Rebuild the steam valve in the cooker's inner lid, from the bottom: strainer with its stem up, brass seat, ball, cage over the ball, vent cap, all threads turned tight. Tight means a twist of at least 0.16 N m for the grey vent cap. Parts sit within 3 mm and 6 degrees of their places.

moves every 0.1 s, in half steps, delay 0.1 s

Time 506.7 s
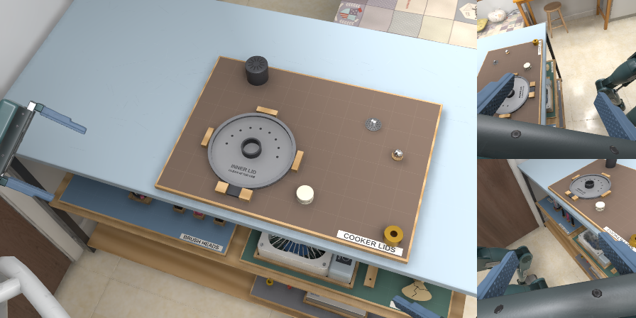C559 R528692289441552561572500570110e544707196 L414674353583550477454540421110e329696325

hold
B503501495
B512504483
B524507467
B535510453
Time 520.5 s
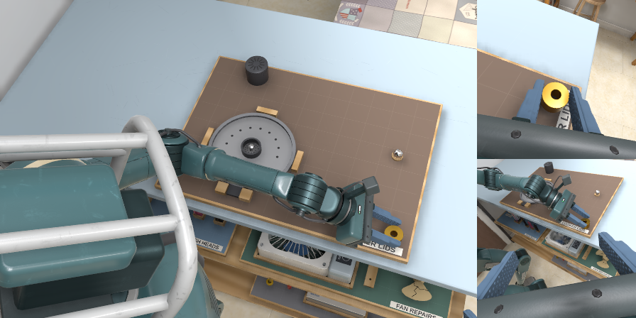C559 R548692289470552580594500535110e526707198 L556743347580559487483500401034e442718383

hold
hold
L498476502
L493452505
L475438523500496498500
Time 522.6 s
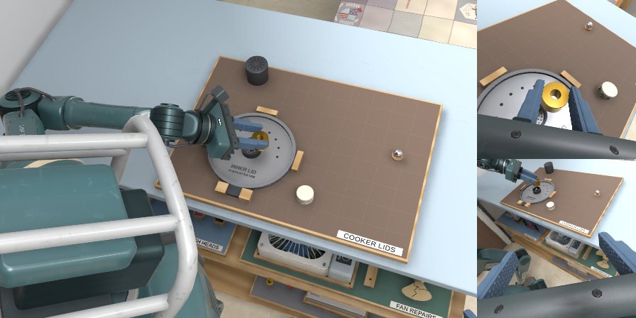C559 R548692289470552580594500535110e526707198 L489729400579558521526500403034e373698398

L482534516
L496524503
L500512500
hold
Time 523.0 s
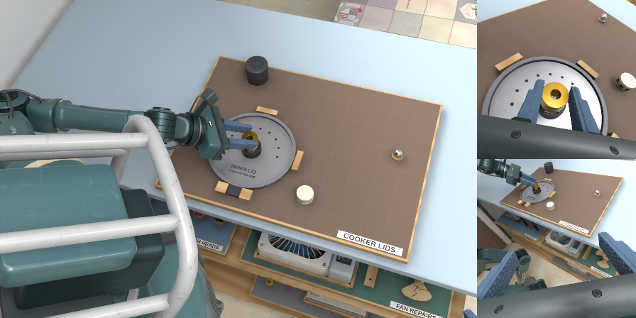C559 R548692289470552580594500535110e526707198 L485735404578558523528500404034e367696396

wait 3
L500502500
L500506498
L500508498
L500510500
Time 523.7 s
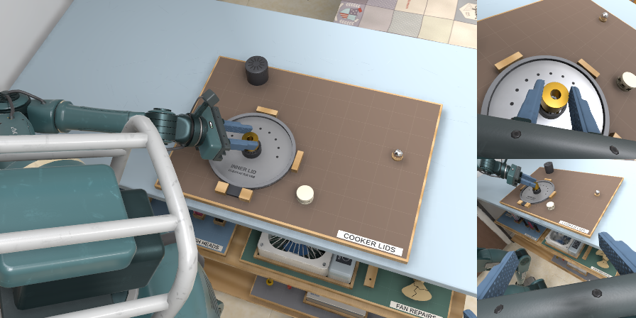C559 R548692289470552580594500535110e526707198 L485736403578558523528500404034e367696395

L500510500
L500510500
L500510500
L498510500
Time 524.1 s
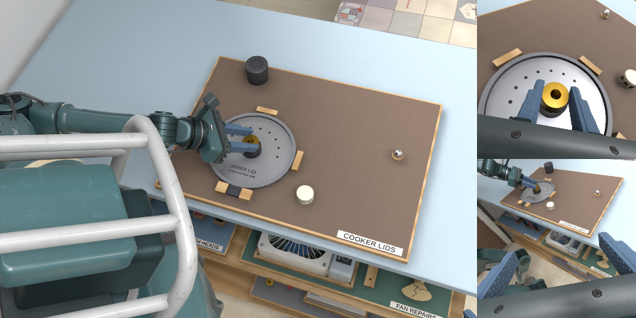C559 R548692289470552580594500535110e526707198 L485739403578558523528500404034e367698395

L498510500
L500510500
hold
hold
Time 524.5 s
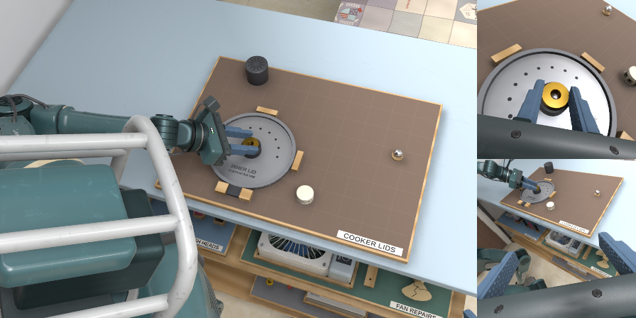C559 R548692289470552580594500535110e526707198 L485741403578558523528500404034e367699394

L500502500500500500533
hold
L500498500
L500496500
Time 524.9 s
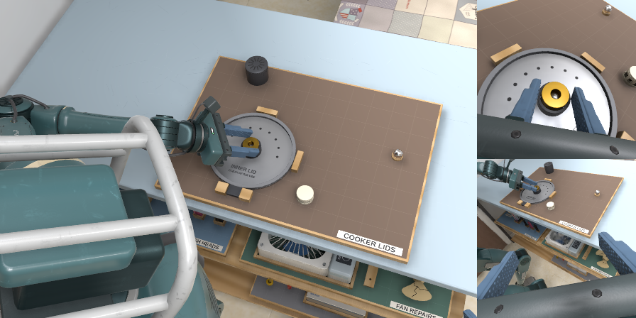C559 R548692289470552580594500535110e526707198 L485741403578558523528500404048e367699394

L500492500
L502488500e503490506
L510474499
L522462499
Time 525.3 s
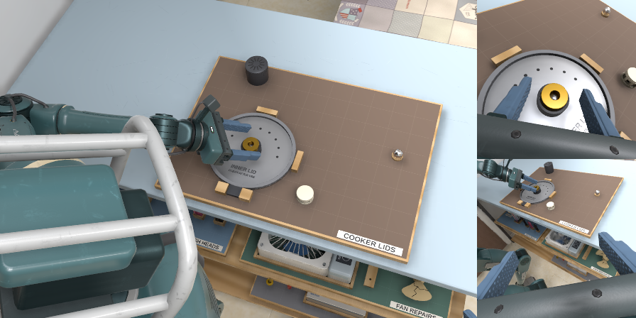C559 R548692289470552580594500535110e526707198 L485740403578558523528500404067e368698395

L553464496
L582472492
L598482490
L600488490e605540511
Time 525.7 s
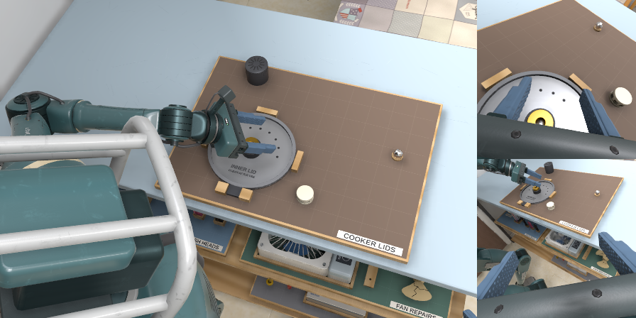C559 R548692289471552580594500535110e526708198 L496732403578558523528500404067e378703398

L598494492
L598496492
L600498490502502498500
L600500490
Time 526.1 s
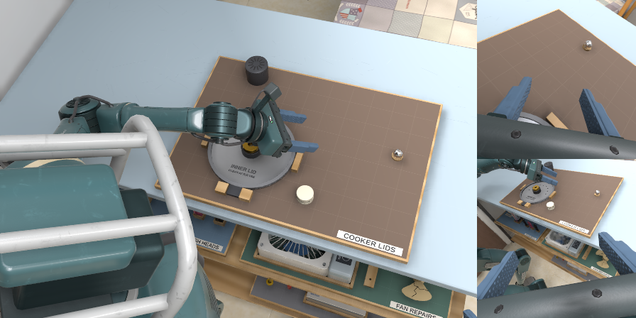C559 R548692289471552580594500535110e526707198 L518731401578558522528500404067e402711400

L600502490
L598504490
L600508490500500498500e591494477
L598512492
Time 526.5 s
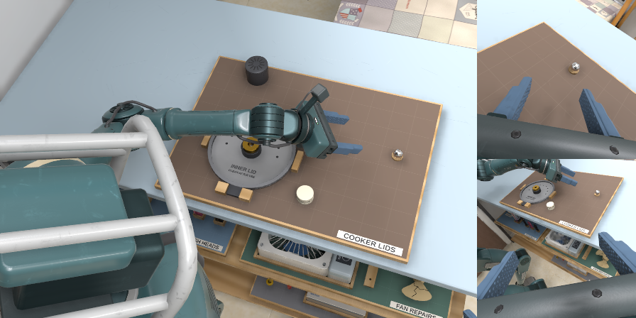C559 R548692289471552580594500535110e526707198 L538731399579558522527500404067e424713396

L592520493
L581528494
L555536497
L526536499
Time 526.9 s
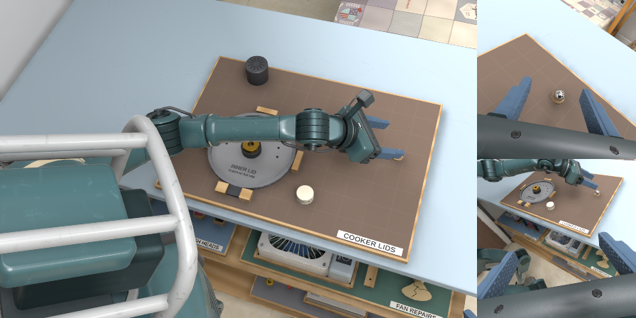C559 R548692289471552580594500535110e526707198 L561735397579557522527500404067e443711389

L506524501
L500510500
hold
L500502502
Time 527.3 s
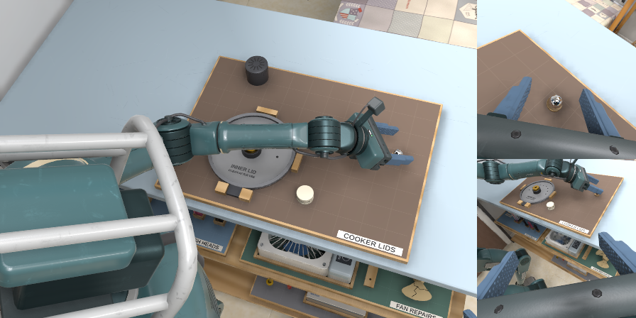C559 R548692289470552580594500535110e526707198 L565740396579557522527500404067e446712386

hold
hold
hold
L498516496500502500460
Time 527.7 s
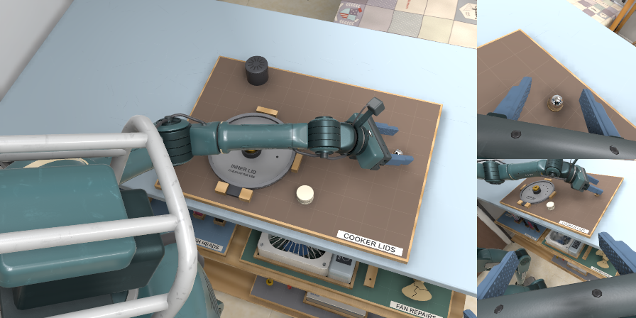C559 R548692289470552580594500535110e526707198 L565740397579557522527500404067e446712386

L499530492500502500460
L499522494500500500460
L500506496500500500460
L500500500500500500460
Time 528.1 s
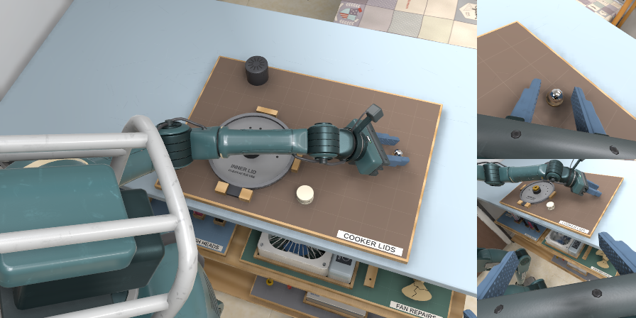C559 R548692289470552580594500535110e526707198 L564745396579557522526500403038e446714385

L500500500500500500466
hold
hold
L498476502
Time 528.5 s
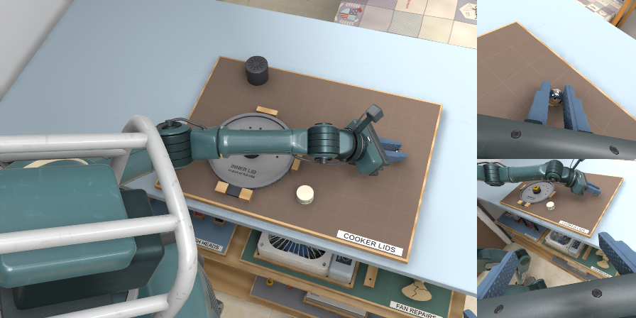C559 R548692289470552580594500535110e526707198 L565744395579557521526500403018e446714385

L492450503
L465434504
L435434506
L414448510500498500500
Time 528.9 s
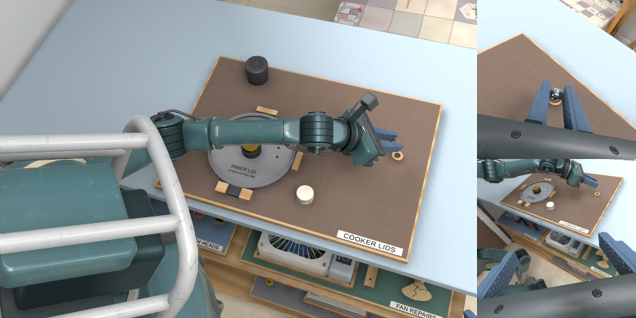C559 R548692289470552580594500535110e526707198 L559734396579557522526500403018e442712388

L402466512
L394482511e403500537
L392490511e397496532
L394496511e394494524
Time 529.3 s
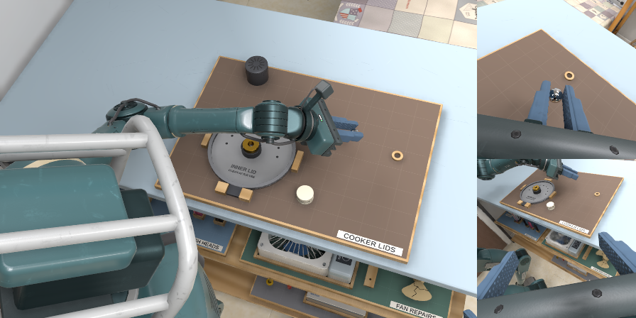C559 R548692289470552580594500535110e526707198 L540727398579557523527501404018e424712397

L392500513498498500500e391488515
L392502513
L392504513
L392508511
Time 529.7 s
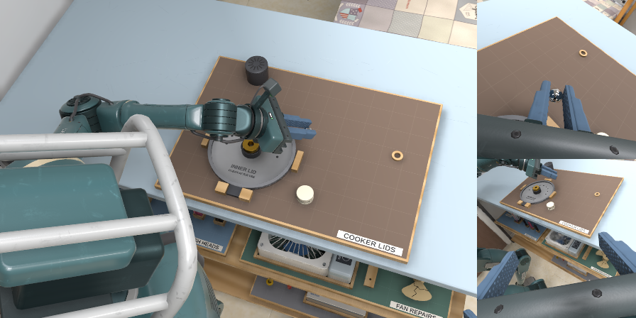C559 R548692289470552580594500535110e526707198 L513726401579557523528500404018e400709400

L394512511
L398520512500498500500
L410528509
L443534505
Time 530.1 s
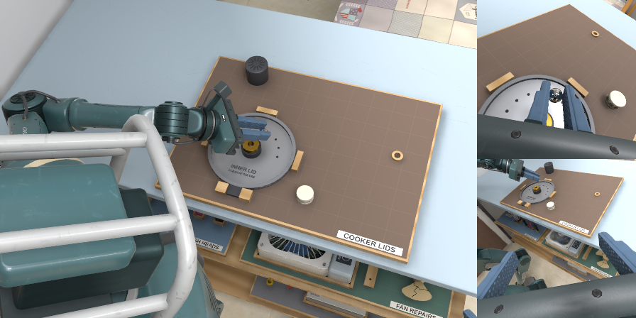C559 R548692289470552580594500535110e526707198 L490730403579556524529500404018e374700398

L475536503
L494528501
hold
L500502500
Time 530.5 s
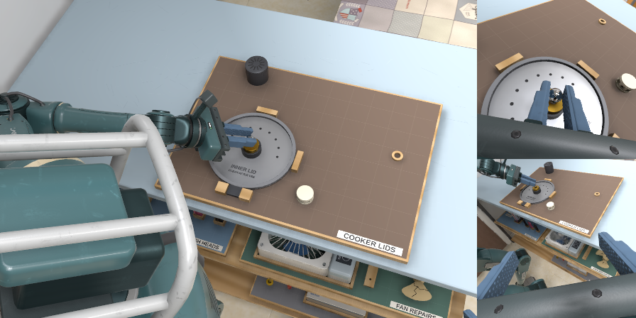C559 R548692289470552580594500535110e526707198 L485736403579556524529500404018e367697395

hold
hold
L502508502
L502516502e504502502
L500514500
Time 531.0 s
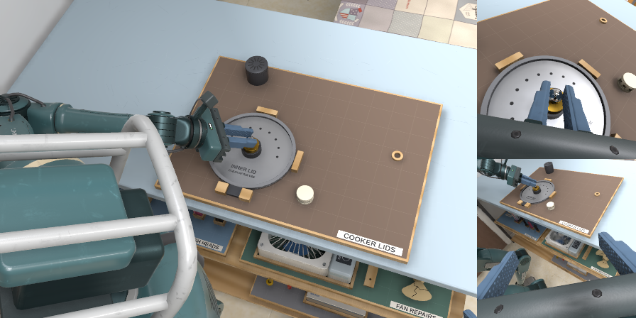C559 R548692289470552580594500535110e526707198 L485737404579557524529500404018e367698394

L500508500
hold
hold
hold
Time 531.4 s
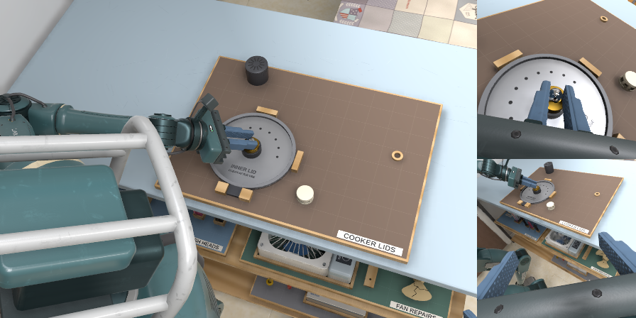C559 R548692289470552580594500535110e526707198 L485738404579556524529500404018e367698395

L500502500500500502540
L500502500500500502540
L500500500500500500540
L500496500500500500540
L500492500500500500540
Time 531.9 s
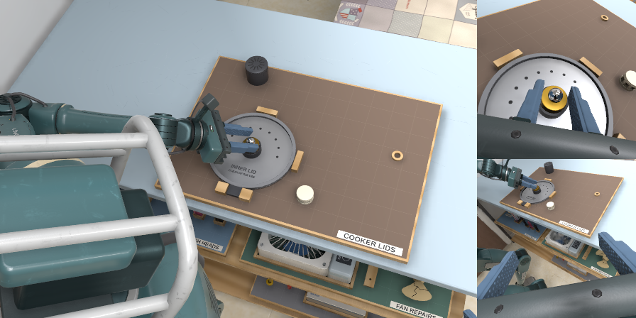C559 R548692289470552580594500535110e526707198 L485739404579557524529500404039e367698395

L500488500500500500535
L500470500
L505450495500502500500
L519436480500506502500
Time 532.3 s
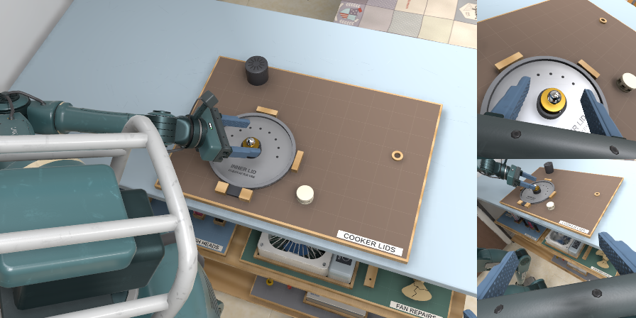C559 R548692289470552580594500535110e526707198 L485735404579557524529500404075e367696395

L535432464500510502500
L551448446500514502500
L560470435500518504500
L567488427500520504500e586536518
